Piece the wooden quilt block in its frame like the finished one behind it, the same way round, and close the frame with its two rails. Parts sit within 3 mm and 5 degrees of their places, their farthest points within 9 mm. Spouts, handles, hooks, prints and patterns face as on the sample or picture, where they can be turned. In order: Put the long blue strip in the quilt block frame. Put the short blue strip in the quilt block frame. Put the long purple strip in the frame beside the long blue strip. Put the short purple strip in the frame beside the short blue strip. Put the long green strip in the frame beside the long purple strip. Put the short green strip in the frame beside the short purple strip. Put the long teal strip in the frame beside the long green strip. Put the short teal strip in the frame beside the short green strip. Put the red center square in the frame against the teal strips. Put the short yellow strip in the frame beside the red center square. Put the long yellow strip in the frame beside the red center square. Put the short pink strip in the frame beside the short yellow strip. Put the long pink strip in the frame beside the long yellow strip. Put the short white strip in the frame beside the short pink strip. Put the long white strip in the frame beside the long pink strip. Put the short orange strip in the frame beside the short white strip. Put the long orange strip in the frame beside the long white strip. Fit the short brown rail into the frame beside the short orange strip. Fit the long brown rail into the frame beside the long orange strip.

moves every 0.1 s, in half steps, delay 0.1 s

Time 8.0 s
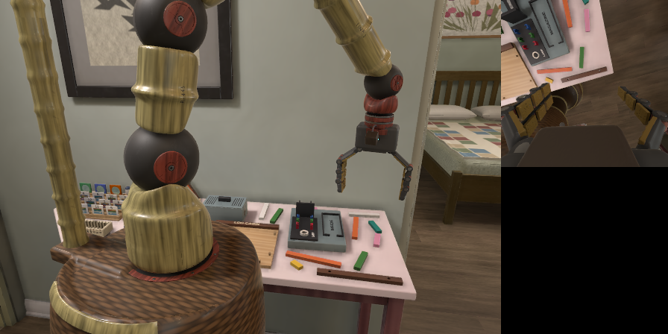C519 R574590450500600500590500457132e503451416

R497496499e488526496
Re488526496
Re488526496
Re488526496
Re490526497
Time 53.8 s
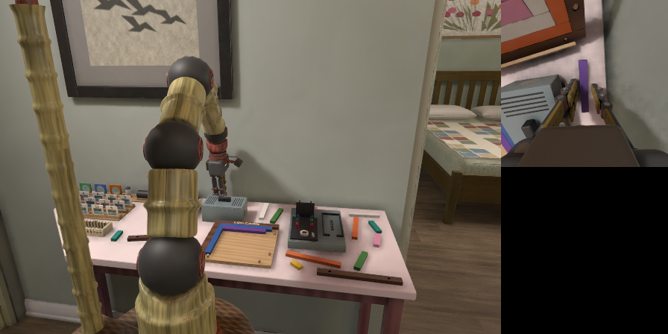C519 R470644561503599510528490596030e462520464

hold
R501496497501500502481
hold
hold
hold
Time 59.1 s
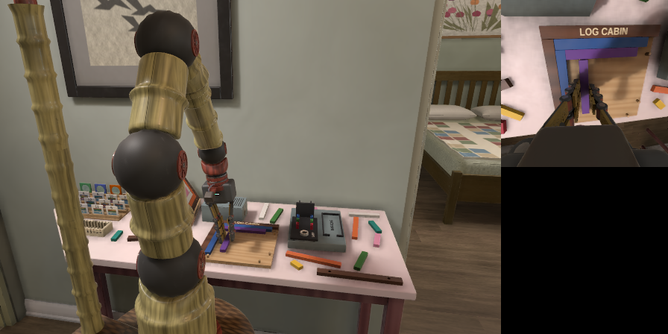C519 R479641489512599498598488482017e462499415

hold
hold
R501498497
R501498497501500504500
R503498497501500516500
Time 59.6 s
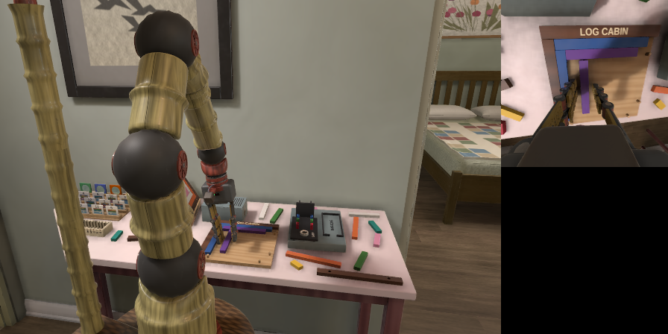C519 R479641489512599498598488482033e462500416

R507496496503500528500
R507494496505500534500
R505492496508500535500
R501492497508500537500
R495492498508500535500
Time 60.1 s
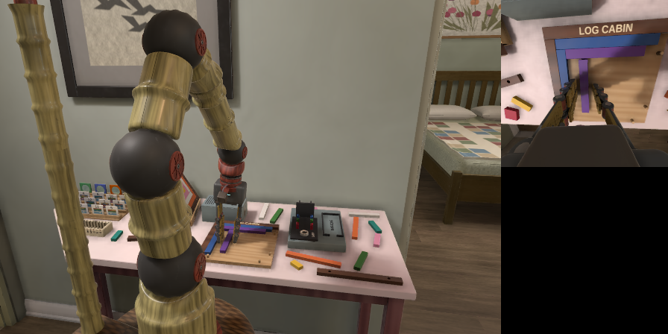C519 R480641489489599502598511482033e465499415

R485492501506500523500
R478494503
R474496505501500502500
R477498506
R485498505
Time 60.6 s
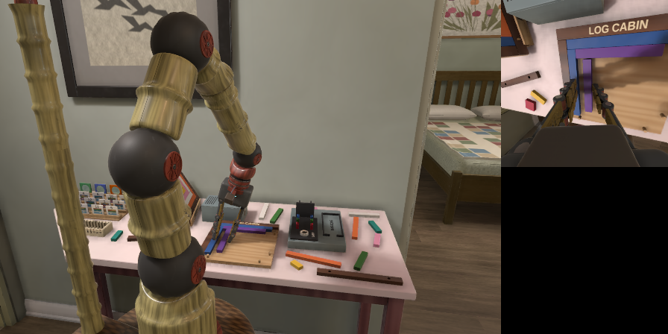C519 R476640489472596506594529482033e468500416

R491498503
hold
hold
hold
R506490498
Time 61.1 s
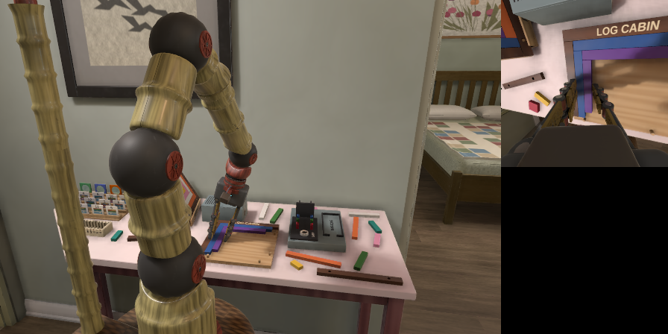C519 R474640491472596506594529482033e467500417

R509480497
R513466500499502498500
R518458504499502496497
R544458517498504494500
R568468527497506492500
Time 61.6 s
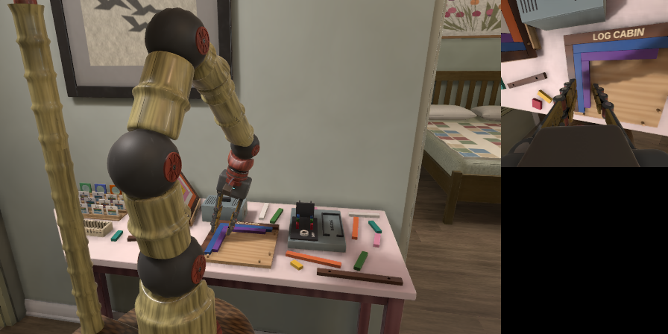C519 R477633492474596506594527481033e466499414

R586480536497506491500
R589492539499506490500
R587496544499506490500
R583498550498508488500
R575498559498508488500
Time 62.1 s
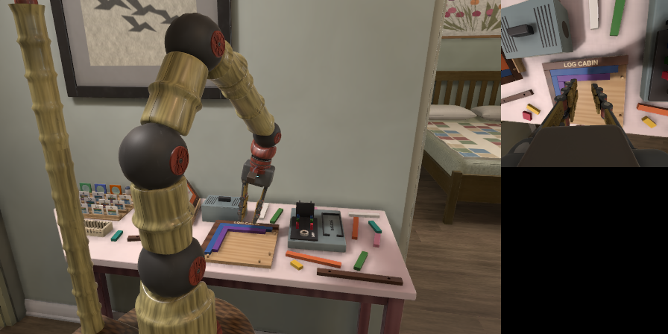C519 R499630502481598504595520475030e473500422

R569498567498506488500
R560498577498506488500
R551498582498506488500
R545502584499506490500
R541506583499508490500
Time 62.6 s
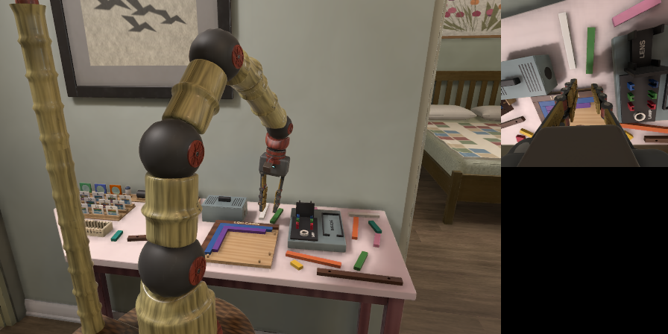C519 R515630521490600502595510469030e481506438

R535518571499508490500
R524526553499506490500
R515528531499506490500
R506522513499504492500
R500510500501502496500
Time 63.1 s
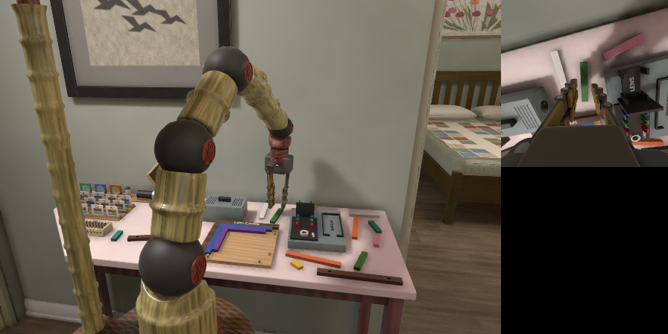C519 R522636536498600499593501463030e485514452

hold
hold
R499498498
hold
hold
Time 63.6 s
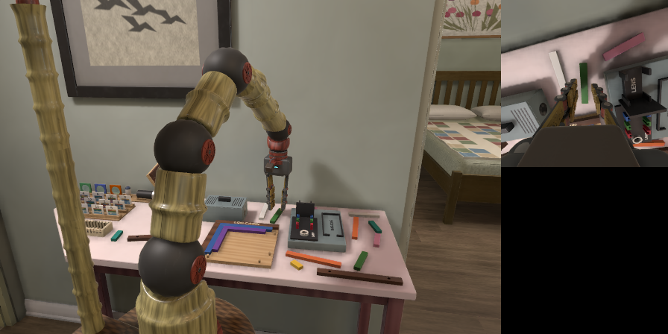C519 R522637536500600500593500463030e485515453

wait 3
R501508497
R499520496
R499528496
R499526496
R501520497502502499500
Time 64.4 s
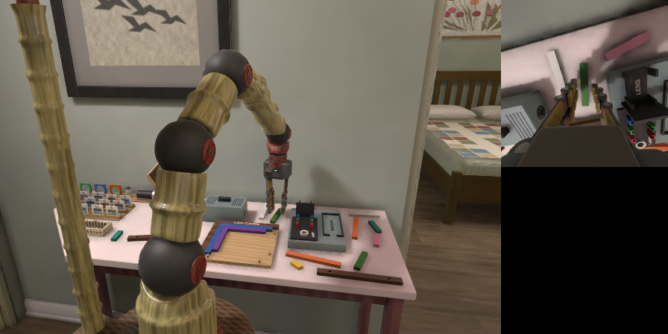C519 R522641536500600500593500463030e485516454

R501512496
hold
R499498498
hold
R502498499500500500481
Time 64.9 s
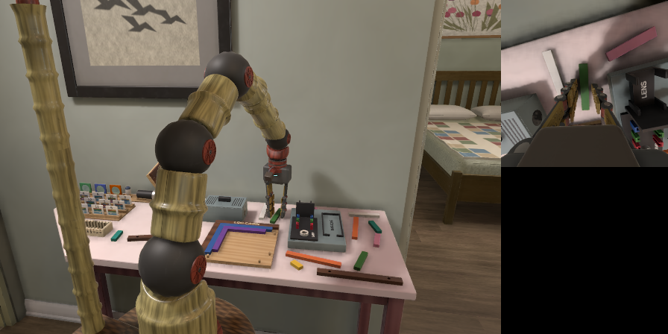C519 R522644536500600500592500462030e486517455

hold
R501496497
hold
hold
hold
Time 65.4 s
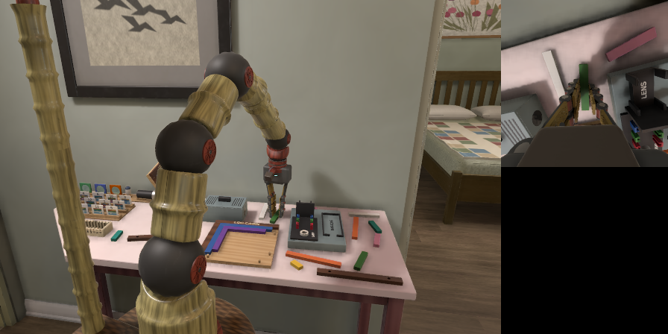C519 R522644536500600500592500462017e486517455

hold
R501496497500500500494
R501490497
R499478498500502500500
R498464494500510500500
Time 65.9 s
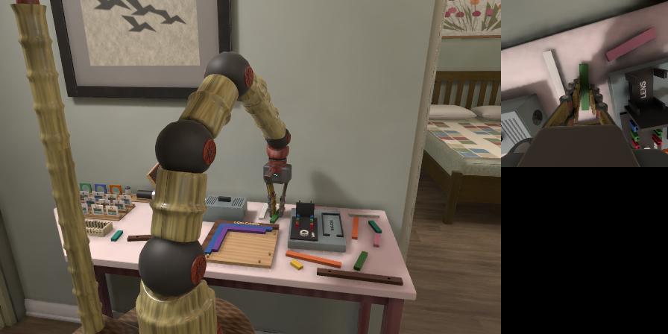C519 R522644536500600500592500462017e486517455

R494456487500522500500
R486454477500530500500
R479460469500534500500
R474468462500536500500
R474476460498538501500
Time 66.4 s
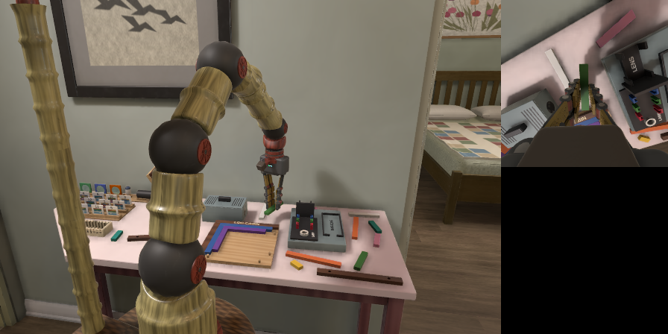C519 R518634531501600501581500442017e482512448

R473484458499538503500
R471490457499538503500
R470492455500538500500
R470492455500536500500
R470494455500536500500
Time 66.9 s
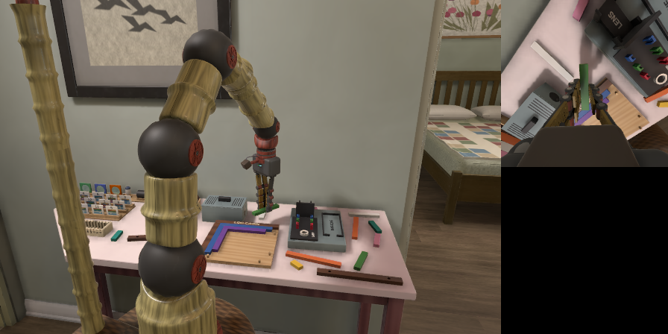C519 R511631521500600500557500418017e477506439

R470496455500538500500
R470498455498538501500
R470498455499536503500
R470498455501536502500
R470498455500538500500
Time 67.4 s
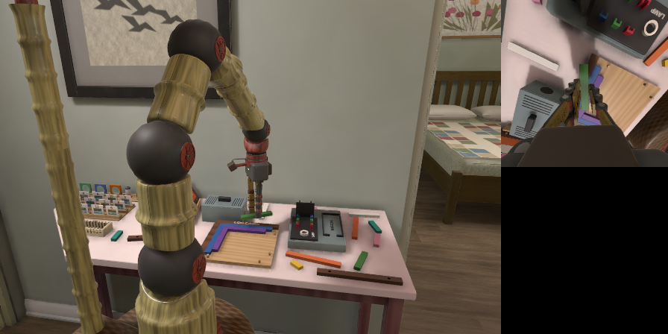C519 R502631509500600500526500404017e472502430

R470500455500538500500
R471504457498536501500
R471508457498536501500
R471512459500534500500
R478514465501528502500
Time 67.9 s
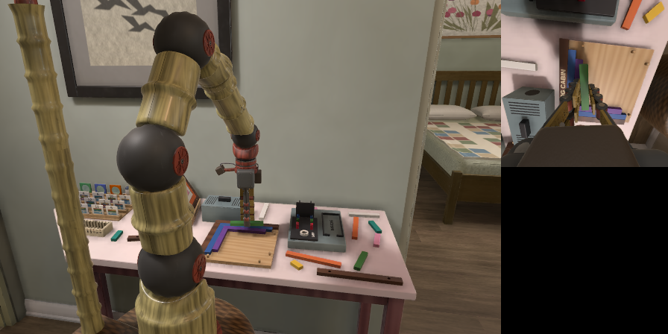C519 R494633499500600500493500400017e468500421

R485516475501518502500
R494512487
R498506494500502500500
hold
hold
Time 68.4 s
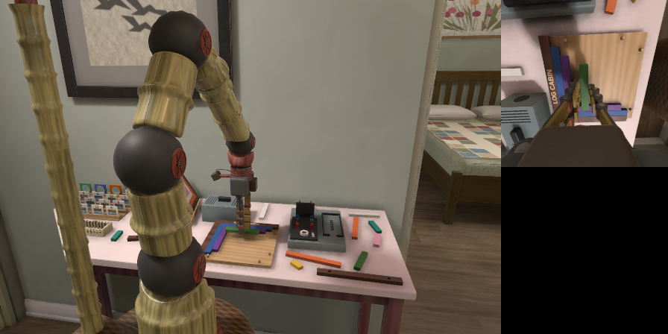C519 R491636495500600500481500402017e467499418

R501496497500500500500
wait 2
R503506497
R503514497
R503520497
R501518497
R499512496
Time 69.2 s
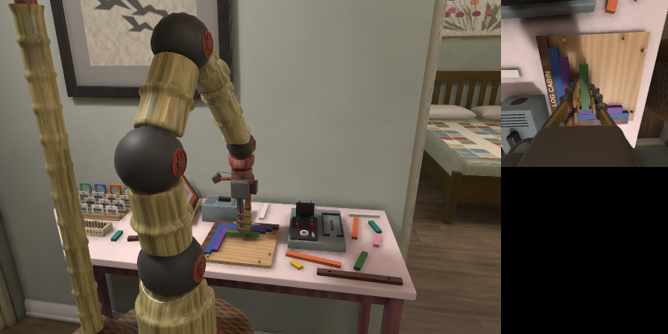C519 R492639495500600500481500402017e467500420

R499506496500500500516
R499502498
hold
hold
hold
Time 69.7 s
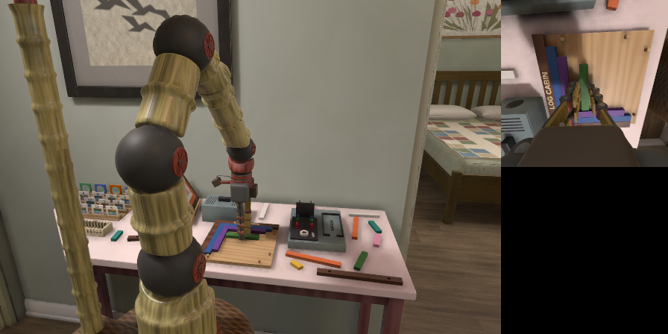C519 R491641494500600500481500402019e468501422

hold
R501496497504500499500
R500492494516500497500
R499488492530500496500
R498488494540500493500
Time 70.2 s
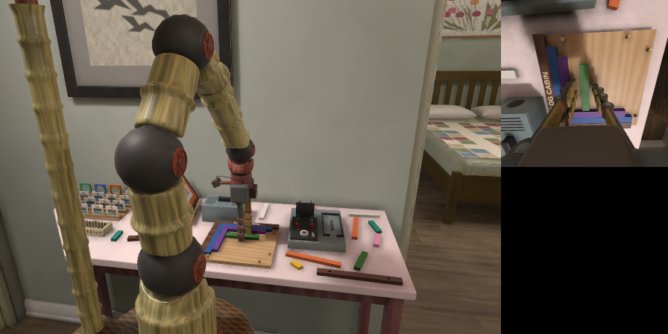C519 R492641495501600504482504402033e467500419

R501490502538500493500
R503494514524500496500
R506498523
R503498528
R501498523
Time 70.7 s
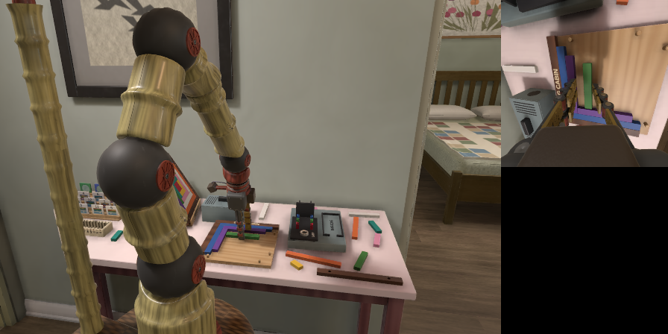C519 R492640497505596528482529406033e464499408

R499496515
R499496509
hold
hold
R500490494
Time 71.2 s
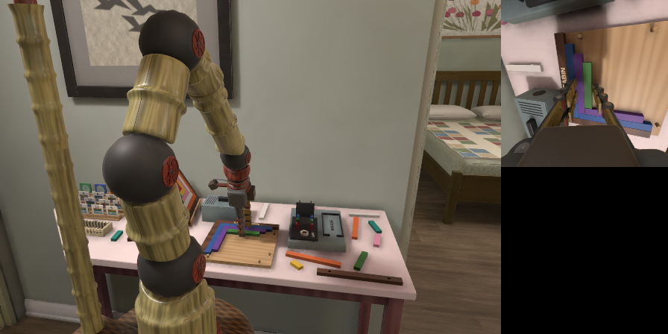C519 R492640501505596528482528406033e465500411

R501482489
R504466488
R513456489500496500497
R539452485496484501500
R567458473494474500500
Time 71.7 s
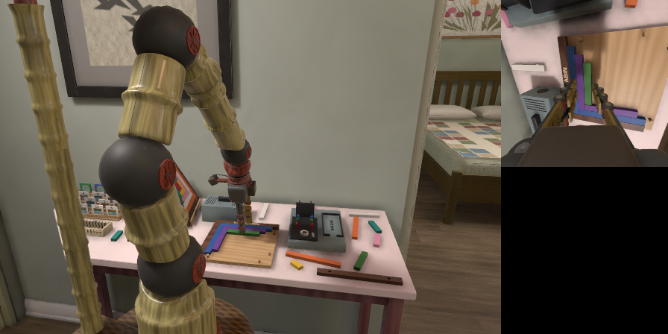C519 R492634499505596528483529406033e463498406

R591468463492468501500
R602476457491464499500
R605484456491462499500
R605486456490464497500
R605488456490464497500
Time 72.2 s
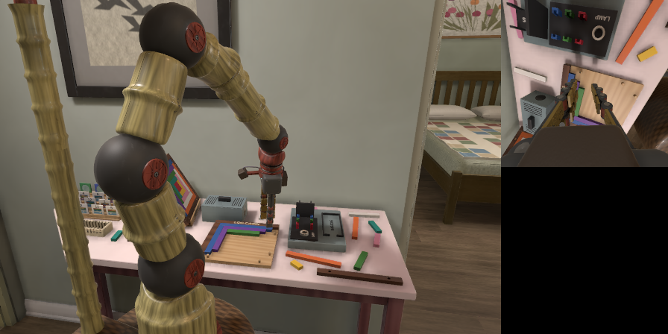C519 R515627490497597523511523403030e467498406

R607488455490464495500
R607488453490464495500
R607488453490464495500
R607488455492462494500
R607490455491462492500
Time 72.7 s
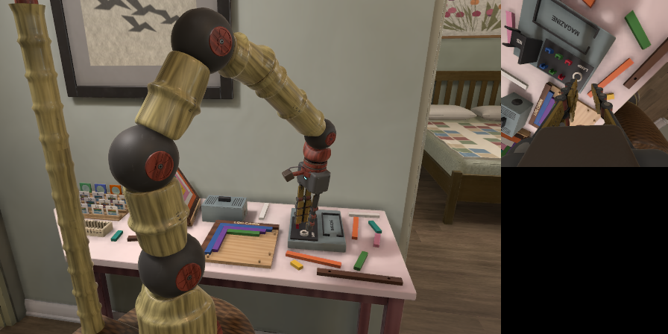C519 R542624479493599513542515410030e479499412

R605492456491464492500
R603500456491464492500
R596520459493464492500
R585540465492464490500
R559552476492464490500
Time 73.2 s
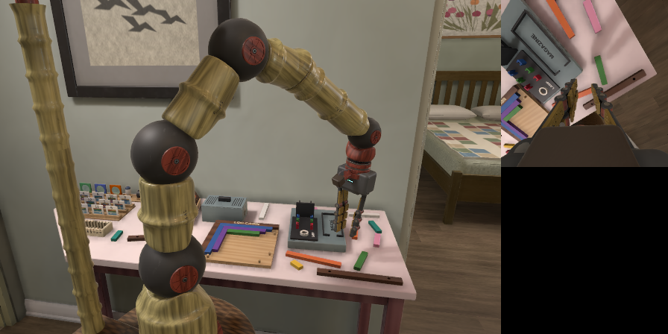C519 R569624467495600505569507428030e494504416

R533556485495468491500
R511546494496476493500
R501530497498486494500
hold
hold
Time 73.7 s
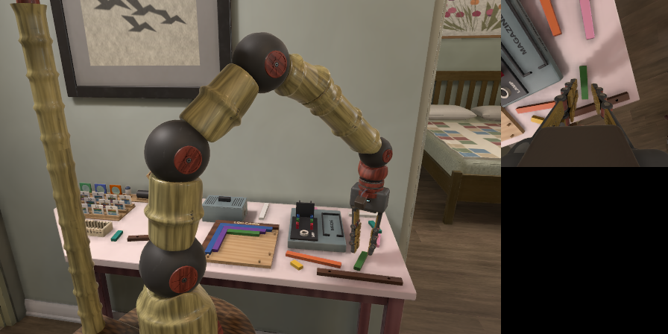C519 R578636464499600500585501447030e503509420

R497498499
hold
hold
hold
hold
R496496499
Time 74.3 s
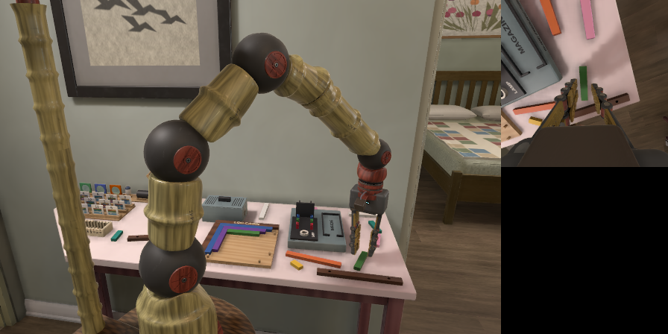C519 R578637464500600500585500447030e503509420

hold
hold
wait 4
R496508501
R496520501
R496528499
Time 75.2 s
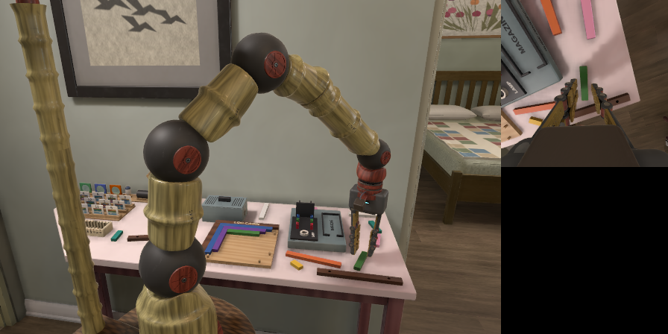C519 R578638464500600500585500447030e503509420

R497526499
R497518499
R497510499
hold
R497498499
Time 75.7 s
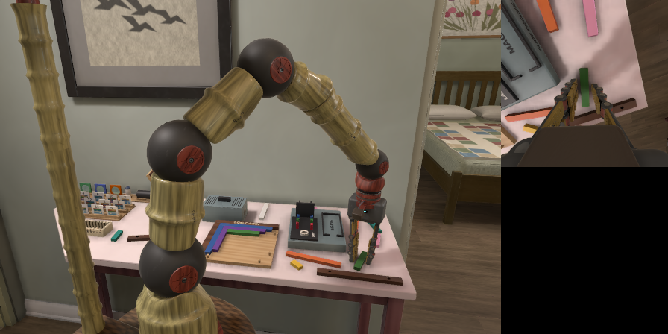C519 R577644464500600500585500447030e505511422

hold
R500496500500500500481
hold
R497498499
hold
hold
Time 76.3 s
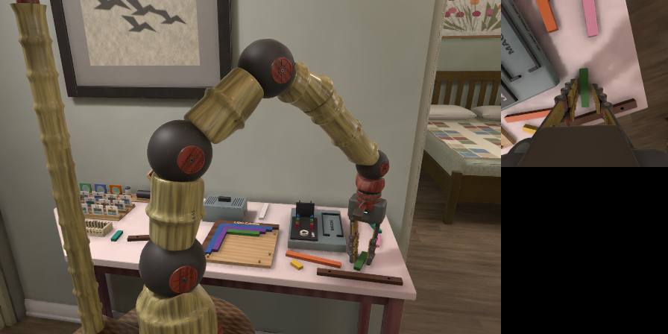C519 R577644464500600500585500447030e505511422

hold
hold
hold
R497490499500498500500
R497478499500496500500
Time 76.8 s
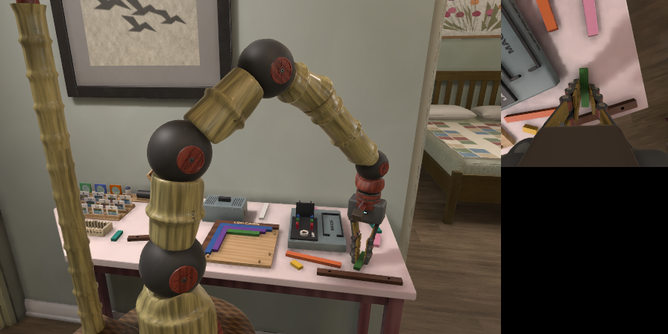C519 R577645464500600500585500447017e505511422

R492460501500496500500
R482444504500494500500
R461436509500492500500
R435438514500490500500
R410450520500490500500
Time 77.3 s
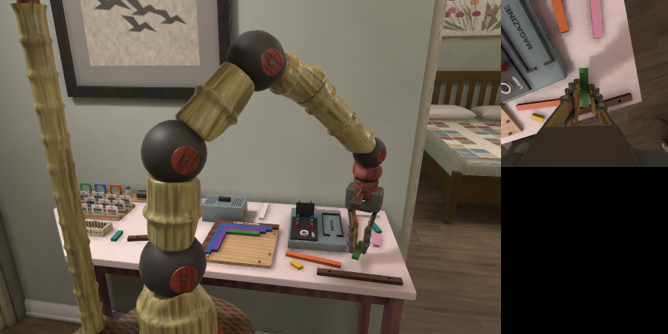C519 R574634465500600500588500452017e499507419

R396464525500492500500
R391478527499492503500
R388486525499492503500
R388488525501492502500
R388488525501492502500
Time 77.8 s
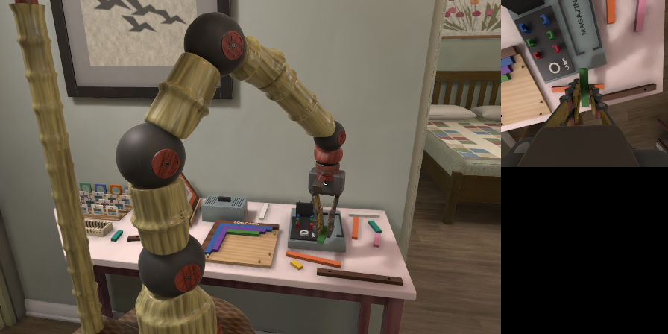C519 R548626471501600499591499459017e481500414

R388488525501490502500
R388488525501490502500
R388488525501492504500
R388488525501492504500
R388490525501492504500
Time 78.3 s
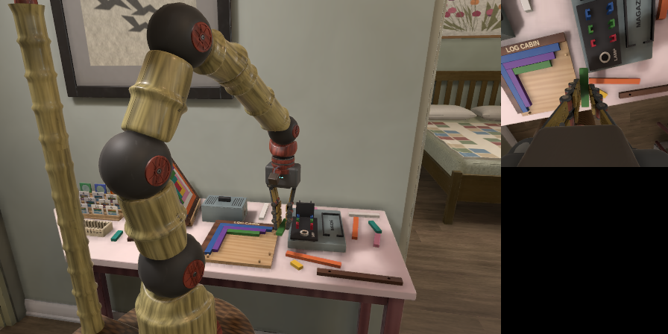C519 R519624479501600500594499466017e468497407

R388494525501490502500
R393506526501490502500
R402524523501492504500
R424542518501492504500
R451554510501492504500
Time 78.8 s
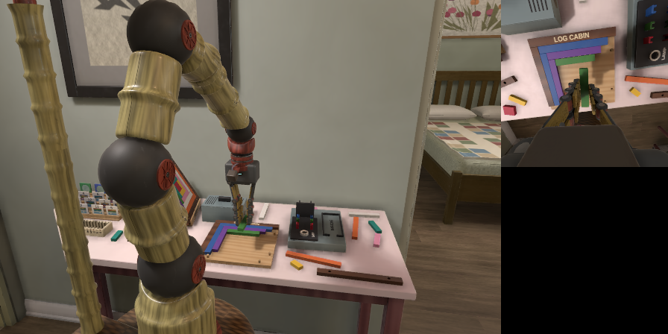C519 R491625486502600500596498474017e462497404

R474550505501492502500
R489538499501492502500
R497520499501492502500
hold
hold
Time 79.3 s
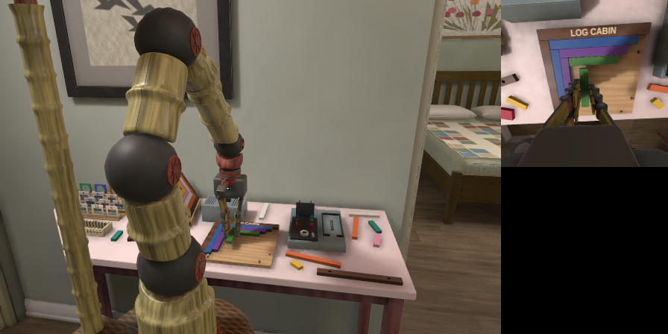C519 R483636487500600500598500481017e463499410

hold
hold
R501498497
R503498497
hold
hold
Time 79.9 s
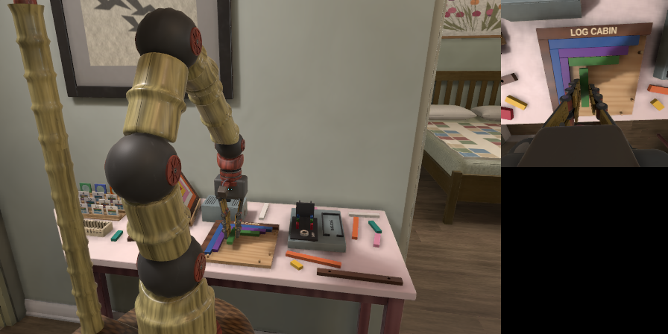C519 R484636487500600500598500481017e463499411

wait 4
R501506497
R500516500
R500520500
R500518500
R501512497502500499500
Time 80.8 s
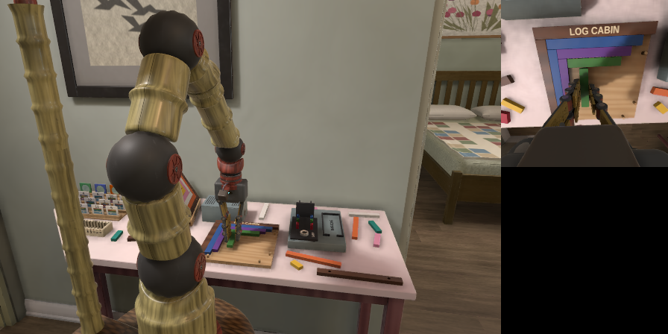C519 R484640488500600500598500481017e464500413

R501508497502500499516
hold
hold
hold
hold
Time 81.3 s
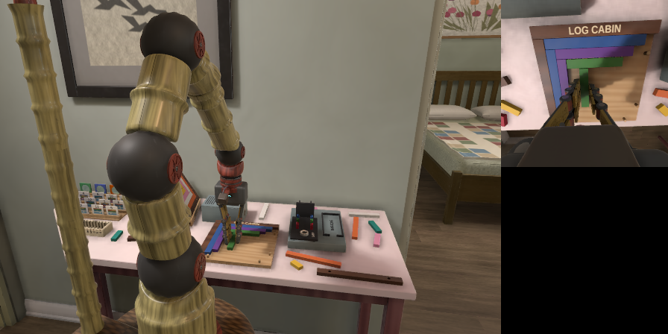C519 R484641488500600500598500481017e464500414

hold
hold
hold
R501496497501500502500
R503492497501500516500
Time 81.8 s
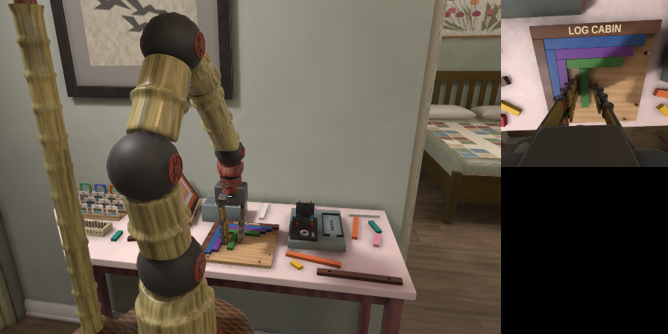C519 R484642488500600500598500481033e464500414

R505488496504500530500
R504488499507500540500
R498492501508500537500
R486494503506500523500
R475496502
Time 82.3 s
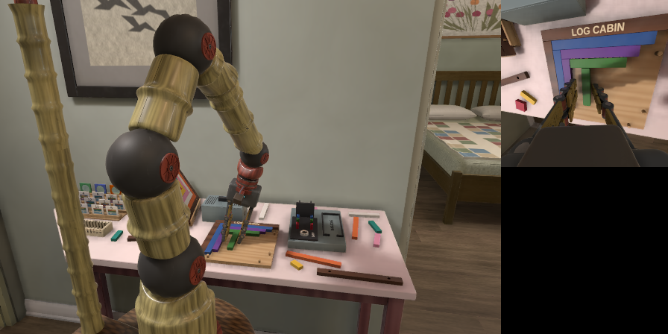C519 R484640488473596505595527482033e469501416

R472496505
R477498506
R485498507
R492498503
R498496501
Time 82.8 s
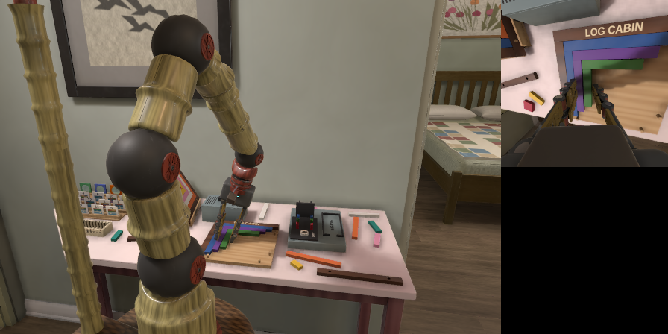C519 R478640490472596505594528482033e468501416

R499496498
hold
hold
R505490496
R509482497
R514466497
